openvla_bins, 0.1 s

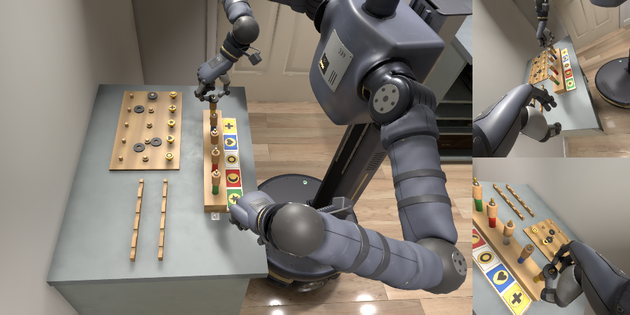R -70 -174 1059, -4 68 73, -91 28 -30, 16, tips 18 25 106, 18 67 108, 6 45 64, -10 41 58, -22 41 52. L 40 142 698, -8 63 77, 41 73 -55, 31, tips 15 -24 124, 24 -70 125, 6 -70 125, -10 -40 66, -21 -39 60. Base. Camera 829, 8 -63 -77

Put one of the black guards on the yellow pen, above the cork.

128 128 128 128 128 128 36 128 127 129 128 130 130 128 128 128 128 128 128 128 128 128 128 128 128 128 128 128 80 128 128 128 128 128 128 128 128 128 128 128 128 128 128 128 128 128 128
